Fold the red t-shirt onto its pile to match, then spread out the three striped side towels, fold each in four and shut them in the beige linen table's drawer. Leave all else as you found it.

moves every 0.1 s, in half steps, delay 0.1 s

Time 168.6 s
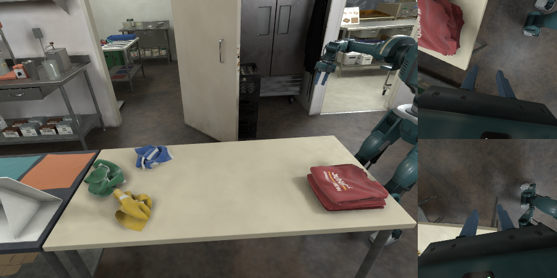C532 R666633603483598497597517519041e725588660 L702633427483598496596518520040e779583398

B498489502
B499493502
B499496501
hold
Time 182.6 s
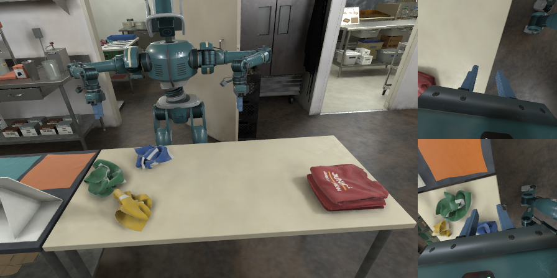C532 R354633517500598483496517598041e307588585 L534633525501598482496518598040e575583596

hold
hold
hold
hold
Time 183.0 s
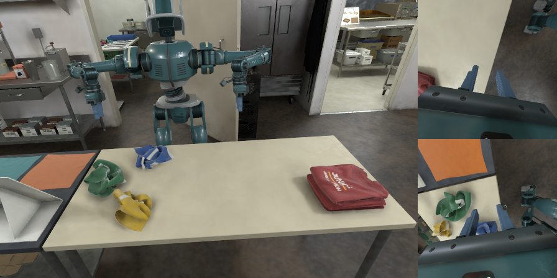C532 R354633518500598483496517598041e307588585 L534633525501598482496518598040e575583596

R511500495 L481500492
R523500491502500500503 L458502481502500500500
R536504484504500501500 L434506467504502501500
R545506479506500501500 L416508459506502501497
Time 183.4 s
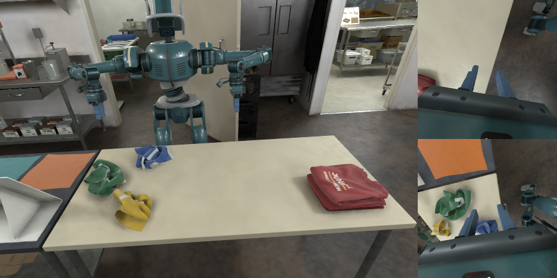C532 R358633516500599484496516599044e308592579 L526633521501599484496516599040e574581587

R549510478 L407512458506502499500
R549512478504502499503 L407516458504504501500e458480398
R547514480506502499500 L408520460504504501500e448484401
R547516480 L408524462504504501500e443492406
